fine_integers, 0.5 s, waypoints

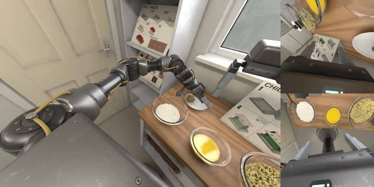R 377 -83 391, 0 0 -100, 0 -100 0, 110. L 589 -70 154, -8 -82 -57, 80 28 -52, 76. Base. Head 34 46. Camera 117 46 564, 58 39 -72, 57 -83 0
37695,-8309,39116,31412,1,-2,11000,58869,-7034,15442,11835,22129,-12114,7556,0,0,0,6006,7978

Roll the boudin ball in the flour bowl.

37712,-8348,39101,31419,2,0,11000,65486,-3847,14295,15126,22658,-7790,7556,0,0,4,5992,7965
